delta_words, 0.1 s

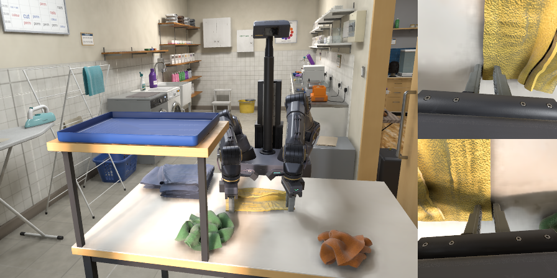R 69 601 1171, 1 99 12, -6 12 -99, 20. L 294 601 1169, -1 99 12, -7 -12 99, 20. Base. Camera 1415, -1 27 96, 100 3 0

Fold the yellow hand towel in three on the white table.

R down 3 away 1 tipaway 0 close 3 L right 1 down 1 tipaway 0 close 3
